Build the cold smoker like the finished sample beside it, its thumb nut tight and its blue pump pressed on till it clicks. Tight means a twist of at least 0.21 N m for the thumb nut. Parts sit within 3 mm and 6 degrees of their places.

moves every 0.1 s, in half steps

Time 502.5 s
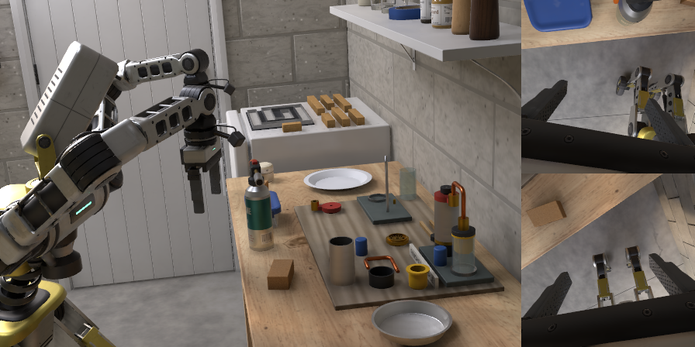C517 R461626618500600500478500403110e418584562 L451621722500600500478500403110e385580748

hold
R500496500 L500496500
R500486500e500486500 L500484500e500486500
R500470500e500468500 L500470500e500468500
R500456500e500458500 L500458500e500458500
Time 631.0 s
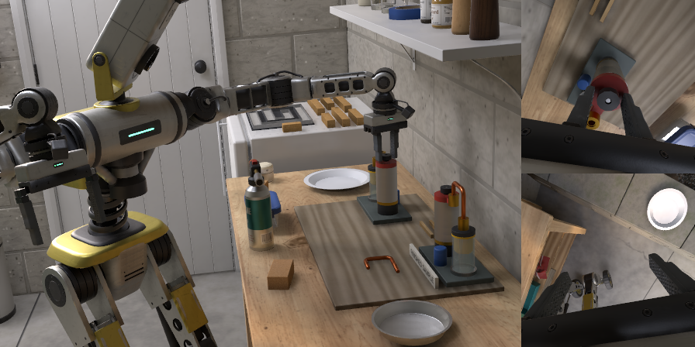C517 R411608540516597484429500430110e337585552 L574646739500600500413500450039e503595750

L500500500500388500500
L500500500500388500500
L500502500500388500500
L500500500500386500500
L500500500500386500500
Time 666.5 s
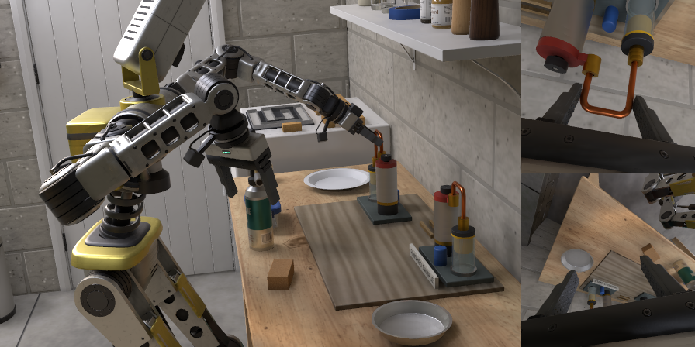C517 R488608568520594526421500561088e415590535 L571638759576564508490500599073e469577785

hold
hold
L500510500
L500520500
L500520500e506498497
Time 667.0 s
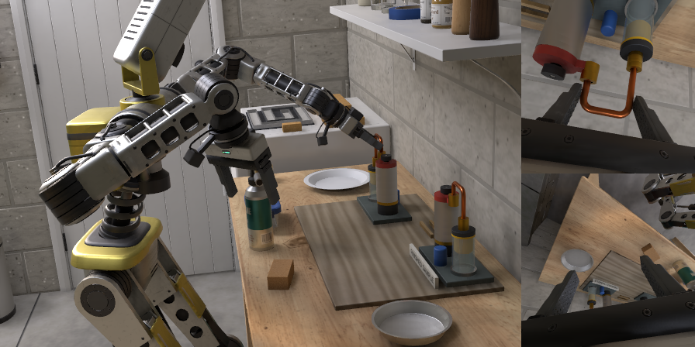C517 R488608568520594526421500561088e415590535 L571641759576564508490500599073e470578784

L500512500e507494495
Le504496497
L500502500
hold
hold
L500502500500500500514
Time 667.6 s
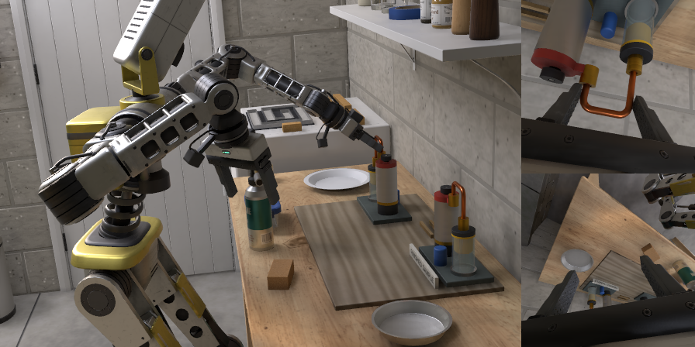C517 R488608568520594526421500561088e415589535 L571642759576564508490500599073e470577784

hold
hold
hold
L494488499
L485468499
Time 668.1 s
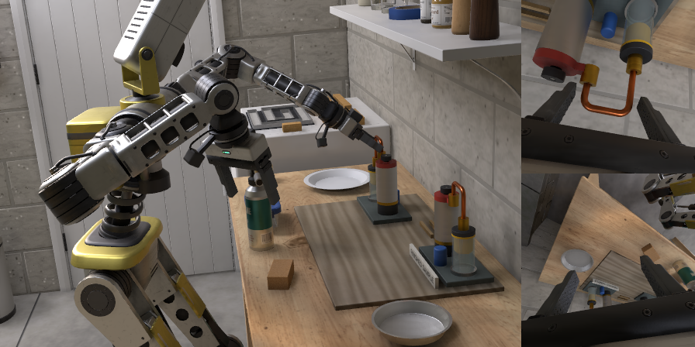C517 R488608568520594526421500561088e415589535 L570640759576564508490500599087e470577784

L474444498
L464422495
L460414495500500500523
L462418496
L470436498
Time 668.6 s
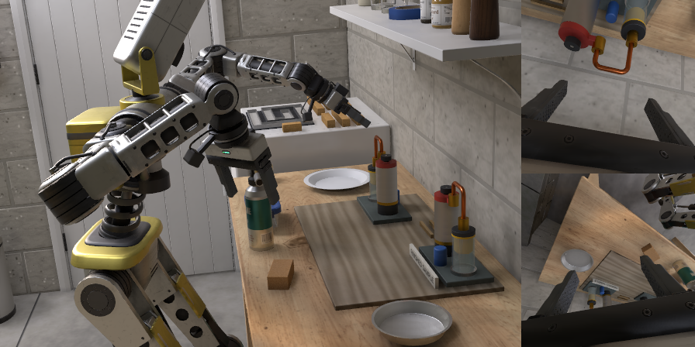C517 R488608568520594526421500561088e415589535 L561620757577564508490500599110e458577789

L479456498
L489474499
hold
hold
hold
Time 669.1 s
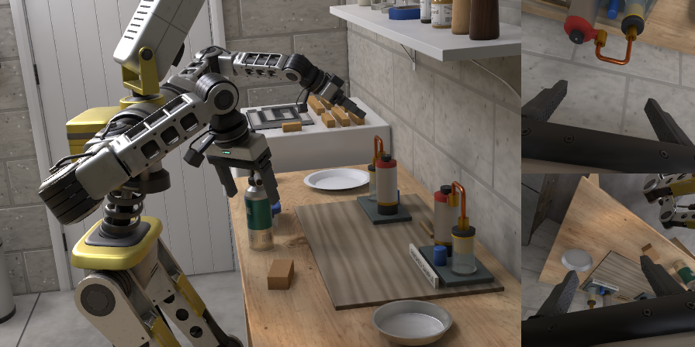C517 R488608568520594526421500561088e415589535 L559615757576564508490500599110e455579790

hold
hold
hold
hold
hold
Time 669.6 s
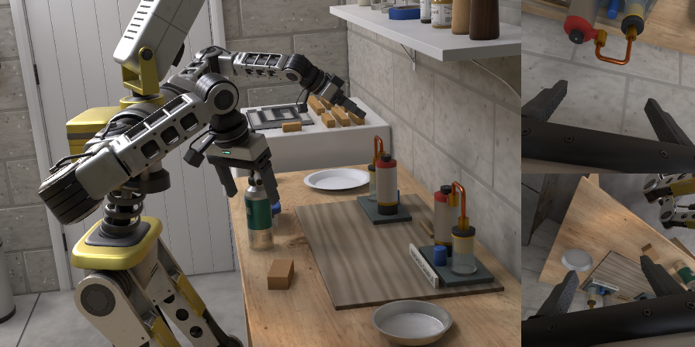C517 R488608568520594526421500561088e415589535 L559615757577564508490500599110e455579790

done
